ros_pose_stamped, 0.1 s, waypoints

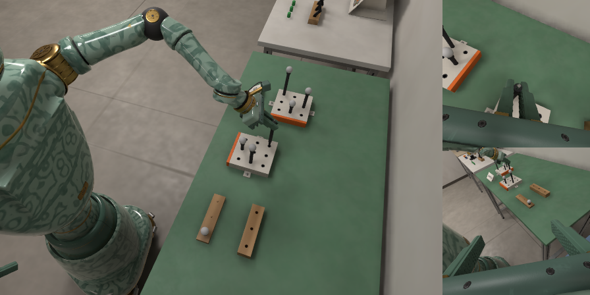R 278 -317 296, 52 70 -49, 80 -60 -3, 110. L 721 292 147, 74 5 -68, 7 -100 0, 10. Base. Camera 669 -350 907, -11 56 -82, 99 17 -1
right_pose: {position: {x: 0.2782, y: -0.3167, z: 0.2964}, orientation: {x: -0.775, y: -0.379, z: -0.447, w: 0.236}}
right_gripper: {position: 0.1100}
left_pose: {position: {x: 0.7208, y: 0.2921, z: 0.1468}, orientation: {x: -0.915, y: -0.029, z: -0.403, w: 0.015}}
left_gripper: {position: 0.0100}
base: {forward: 0.0000, left: 0.0000, turn_left: 0.000}

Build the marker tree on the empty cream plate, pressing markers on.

right_pose: {position: {x: 0.2780, y: -0.3169, z: 0.2965}, orientation: {x: -0.775, y: -0.379, z: -0.447, w: 0.236}}
left_pose: {position: {x: 0.7219, y: 0.2907, z: 0.1362}, orientation: {x: -0.915, y: -0.029, z: -0.403, w: 0.014}}
left_gripper: {position: 0.0000}
base: {forward: -0.0003, left: -0.0004, turn_left: 0.000}
